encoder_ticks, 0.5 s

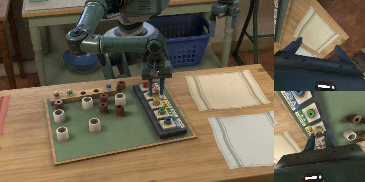R joints 75 52 -72 96 -99 96 72, 486 -277 922, 0 0 -100, -51 -86 0, 30. L joints 108 23 -91 87 -74 97 -116, 475 75 1072, 0 0 -100, 0 100 0, 110. Torso joints 372. Base. Camera 1544 -1116 1849, -67 48 -56, 59 81 -2
2899,2640,1227,3137,925,3145,2870,30,3276,2315,1016,3035,1208,3154,731,110,372,0,0,2048

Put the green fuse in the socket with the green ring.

2895,2804,1266,3278,983,3168,2853,30,3276,2315,1016,3035,1208,3154,731,110,372,0,0,2048
